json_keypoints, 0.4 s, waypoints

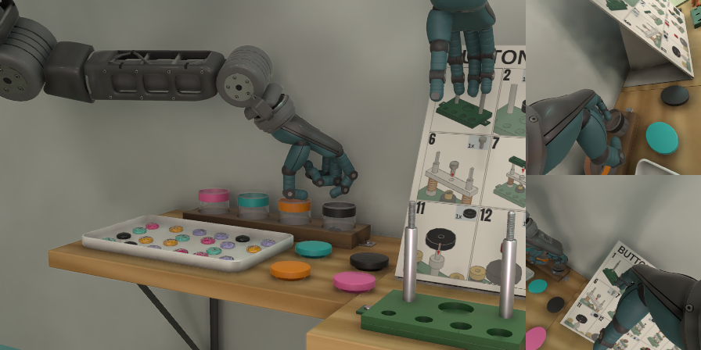R 331 -415 251, 0 0 -100, 100 0 0, 96, tips 15 -12 123, 21 106 124, 4 106 125, -13 107 122. L 446 -185 65, 6 0 -100, -69 72 -4, 21, tips 17 -22 106, 17 -72 108, 6 -44 74, -10 -40 66. Camera -616 -686 312, 86 48 -17, 49 -87 0
{"right": {"points": [330.7, -415.3, 370.7, 272.7, -415.3, 250.7, 388.7, -415.3, 250.8], "thumb": [14.9, -12.0, 123.1], "index": [21.1, 105.6, 124.2], "middle": [3.9, 106.3, 125.3], "ring": [-12.6, 106.7, 121.6]}, "left": {"points": [439.2, -184.6, 185.2, 432.0, -170.4, 64.5, 460.4, -199.7, 66.3], "thumb": [16.8, -22.1, 106.3], "index": [16.7, -71.7, 107.5], "middle": [6.3, -43.8, 74.3], "ring": [-9.8, -40.1, 65.7]}}

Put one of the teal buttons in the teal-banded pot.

{"right": {"points": [330.3, -414.9, 370.4, 272.3, -414.9, 250.4, 388.3, -414.9, 250.4]}, "left": {"points": [318.4, -86.4, 158.7, 311.8, -67.2, 38.7, 325.8, -105.3, 38.8], "thumb": [16.8, -21.6, 106.6], "index": [16.7, -71.1, 107.5], "middle": [6.3, -43.9, 73.7], "ring": [-9.7, -40.1, 65.8]}}
